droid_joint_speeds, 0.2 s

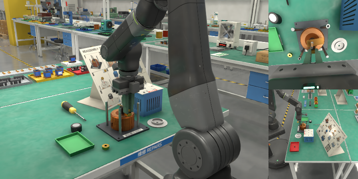R joints 37 23 102 0 55 -1, 335 -287 93, 1 0 -100, -58 -81 0, 12. Torso joints 347. Base. Camera 86 553 469, 25 -91 -32, -96 -26 1

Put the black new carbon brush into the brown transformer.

[0.00, 0.00, 0.00, 0.00, 0.00, 0.00, 0.69, 0.000, 0.000, 0.000, 0.00]
